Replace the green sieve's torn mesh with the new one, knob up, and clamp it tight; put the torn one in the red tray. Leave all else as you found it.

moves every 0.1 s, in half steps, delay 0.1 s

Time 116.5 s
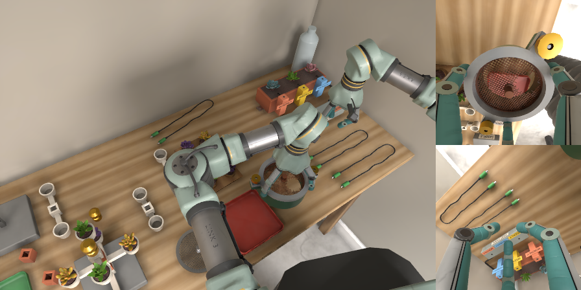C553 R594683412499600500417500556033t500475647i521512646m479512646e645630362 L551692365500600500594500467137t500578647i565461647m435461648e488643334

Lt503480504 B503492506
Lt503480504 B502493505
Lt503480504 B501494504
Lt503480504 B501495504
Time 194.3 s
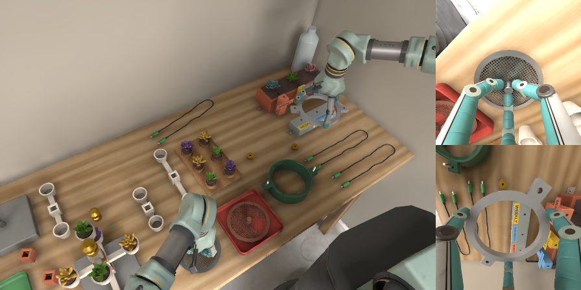C553 R591691434500600500493500600136t500422647i565538647m435538647e647615394 L492725326500600500410500457016t500515647i514492646m486492647e469652260

Rt503523504 Lt500497500i496503500m505503500
Rt503523504 Lt500497499i497502498m504502498
Rt503523504 Lt500491495i489506493m511507493
Rt503523504 L502490498t500485491i482510487m518510487
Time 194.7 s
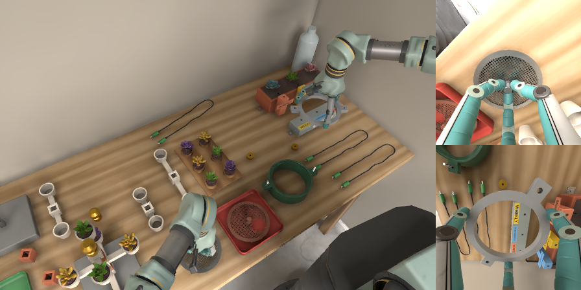C553 R591691434500600500493500600136t500422647i565538647m435538647e647615394 L492725326500600500410500457011t500513647i512493647m489494648e469652260

Rt503523504 L502474500t500484491i480511487m520512486
Rt503523504i470477503 L504448501m519511487
Rt503523504 L509420504t500486492i481511488
Rt503523504 L521398512
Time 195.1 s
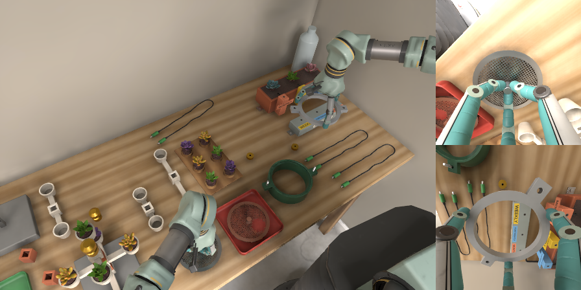C553 R591691434500600500493500600136t500422647i565538647m435538647e647615394 L492722326500600500410500457008t500511646i511493646m490494646e469651260

Rt503523504 L538386525
Rt503523504 L558394543
Rt503523504 L578414559
Rt503523504 L594444570
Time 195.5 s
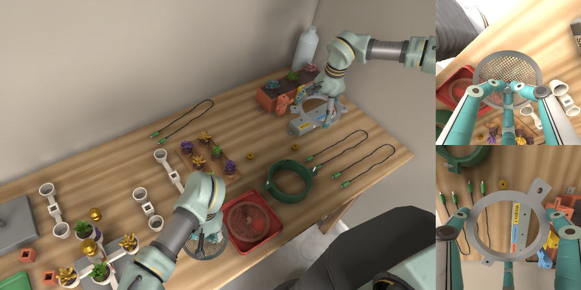C553 R591691434500600500493500600136t500422647i565538647m435538647e647615394 L497704330500600500410500457008t500511646i511493646m490494646e468645265

Rt503523504 L604468578
Rt503523504 L607486582
Rt503523504 L608494584
Rt503523504 L609498581
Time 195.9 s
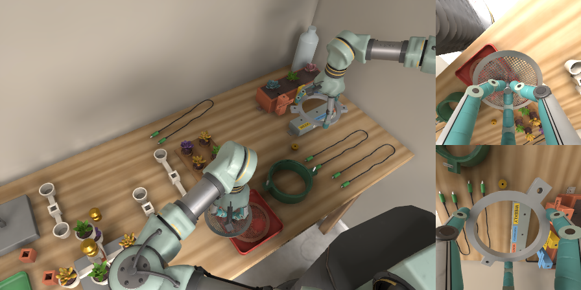C553 R591691434500600500493500600136t500422647i565538647m435538647e647615394 L514697343500600500410500457008t500511646i511493646m490494646e472645287

Rt503523504 L609500581
Rt503523504 L609500581
Rt503523504 L609500581
Rt503523504 L609498581
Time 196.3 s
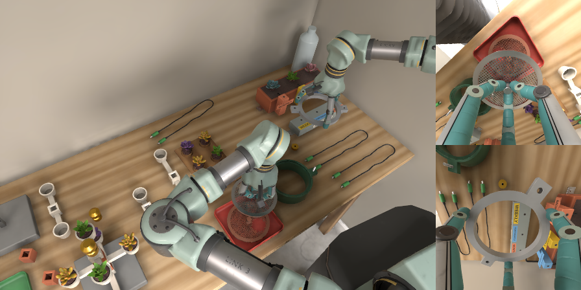C553 R591691434500600500493500600136t500422647i565538647m435538647e647615394 L533697357500600500410500457008t500511646i511493646m490494646e482647310

Rt503523504 L607498582
Rt503523504 L604498578
Rt503523504 L597500574
Rt503523504 L583498562
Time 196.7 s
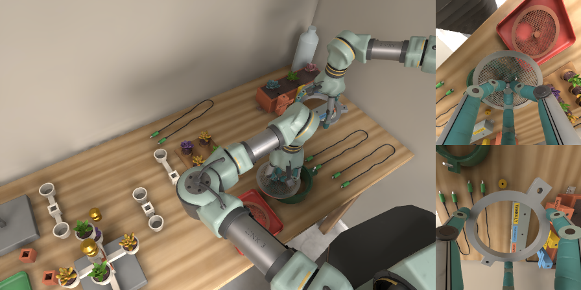C553 R591691434500600500493500600136t500422647i565538647m435538647e647615394 L552698372500600499410500457008t500511646i511493646m490494646e498648329

Rt503523504 L561498546
Rt503523504 L538496527
Rt503523504 L517498511
Rt503523504
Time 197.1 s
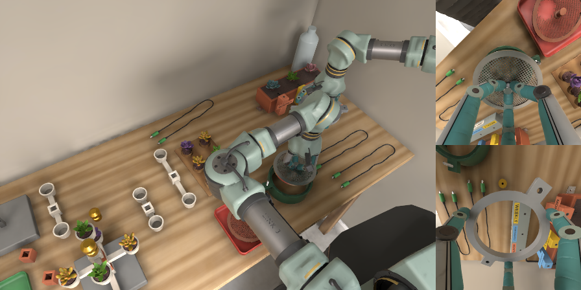C553 R591691434500600500493500600136t500422647i565538647m435538647e647615394 L565698381500600500410500457008t500511646i511493646m490494646e510647338

Rt503523504
Rt503523504
Rt503523504
Rt503523504
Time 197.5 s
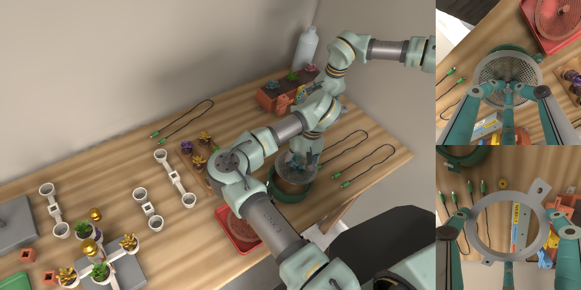C553 R591691434500600500493500600136t500422647i565538647m435538647e648615394 L565698381500600500410500457008t500511646i511493646m490494646e510647339

Rt503523504
Rt503523504 L499496496
Rt503523504
Rt503523504
Rt503523504 L499498496
Rt503523504
Rt503523504
Rt503523504
Rt503523504
Rt503523504
Rt503523504
Rt503523504
Rt503523504
Rt503523504
Rt503523504
Rt503523504
Rt503523504 L500506498
Rt503523504 L500514498
Rt503523504 L498524498
